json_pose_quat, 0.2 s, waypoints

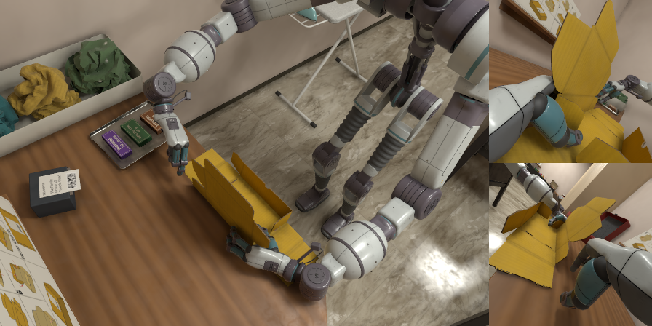R 775 -266 832, 28 24 -93, 20 93 30, 34, tips 21 20 153, 22 96 155, 9 54 93. L 737 53 805, -26 -89 -38, -90 37 -24, 61, tips 24 -17 153, 30 -98 155, 6 -98 155. Base. Camera 1148 366 1895, -43 -38 -82, -76 64 10
{"right": {"position": [0.775, -0.266, 0.832], "rotation": [0.124, 0.122, 0.975, 0.140], "gripper": 0.034, "thumb": [0.021, 0.020, 0.153], "index": [0.022, 0.096, 0.155], "middle": [0.009, 0.054, 0.093]}, "left": {"position": [0.737, 0.053, 0.805], "rotation": [0.396, 0.406, -0.726, 0.389], "gripper": 0.061, "thumb": [0.024, -0.017, 0.153], "index": [0.030, -0.098, 0.155], "middle": [0.006, -0.098, 0.155]}, "base": [0.000, 0.000, 0.000]}

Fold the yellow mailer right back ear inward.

{"right": {"position": [0.784, -0.263, 0.832], "rotation": [0.129, 0.085, 0.971, 0.181]}, "left": {"position": [0.738, 0.054, 0.796], "rotation": [0.383, 0.406, -0.729, 0.397], "gripper": 0.063, "thumb": [0.002, -0.014, 0.151], "index": [0.031, -0.096, 0.155], "middle": [0.006, -0.098, 0.154]}}
